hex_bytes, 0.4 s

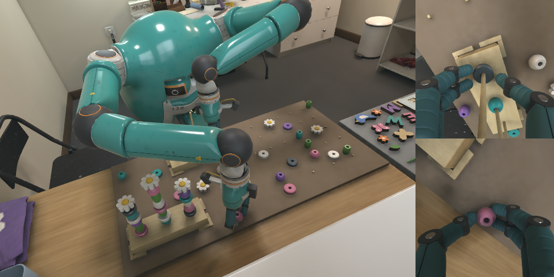R 8 550 336, -1 100 1, 39 0 92, 18, tips 0 -18 145, 12 18 147, -12 17 146. L -38 513 591, 0 100 0, -2 0 -100, 31, tips 0 24 146, 12 -24 147, -12 -24 147. Base. Camera 581, -8 65 75, 99 12 0

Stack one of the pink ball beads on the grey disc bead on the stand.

800800800800800800F8A8007E580980081880480080D7FE8017FE71D800800800BE8800800800800800800800800800800800800
